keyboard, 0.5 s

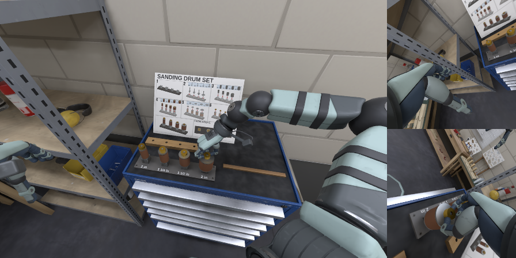R 49 444 326, 0 100 0, -97 0 -25, 10, tips 14 23 91, 15 55 92, 5 37 55, -9 34 50. L -318 276 156, 0 100 1, 39 1 -92, 81, tips 13 10 103, 18 -89 104, 3 -89 105, -11 -90 102. Base. Camera 548, 0 68 73, 100 0 0

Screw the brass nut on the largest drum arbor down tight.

R> d1 w1 e55 x10 thumb 1 1 0 middle 0 1 -2 ring 0 2 -3
